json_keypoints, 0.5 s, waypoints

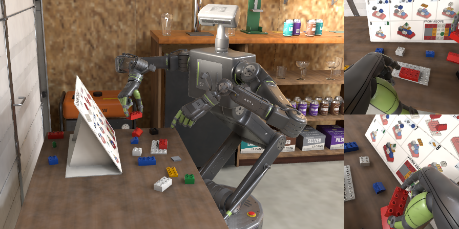R 485 -67 846, -3 33 -94, 100 10 0, 40, tips 15 8 125, 15 81 125, 6 45 62, -11 42 56, -22 42 51. L 410 167 844, -4 -50 -86, -100 9 0, 61, tips 15 5 124, 15 -99 125, 6 -44 74, -10 -40 66, -21 -39 60. Base. Camera 1483 1305 1382, -63 -71 -31, -75 66 2
{"right": {"points": [488.4, -106.6, 958.7, 455.1, -69.9, 845.4, 514.8, -64.0, 845.7], "thumb": [15.3, 8.2, 124.5], "index": [15.1, 81.4, 125.3], "middle": [6.4, 45.1, 62.5], "ring": [-10.5, 42.2, 56.0], "little": [-22.0, 41.6, 51.1]}, "left": {"points": [415.6, 227.1, 947.3, 370.1, 170.5, 843.5, 450.9, 163.5, 843.6], "thumb": [14.7, 4.9, 124.0], "index": [14.8, -98.8, 125.0], "middle": [6.3, -43.7, 74.4], "ring": [-9.6, -40.0, 65.8], "little": [-21.4, -39.1, 59.7]}, "base": [0.0, 0.0, 0.000]}

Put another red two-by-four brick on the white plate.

{"right": {"points": [528.6, 25.4, 917.0, 486.4, 43.7, 803.9, 521.8, 70.8, 803.9], "thumb": [16.2, 24.1, 123.5], "index": [16.3, 66.8, 123.6], "middle": [6.5, 44.3, 63.0], "ring": [-10.3, 42.1, 56.1], "little": [-21.3, 40.8, 51.7]}, "left": {"points": [415.8, 227.0, 947.2, 370.1, 170.4, 843.4, 451.3, 163.3, 843.5], "index": [14.2, -99.1, 124.8], "middle": [6.3, -43.7, 74.5], "ring": [-9.7, -40.0, 65.9], "little": [-20.7, -38.9, 59.4]}, "base": [0.1, -0.2, 0.000]}
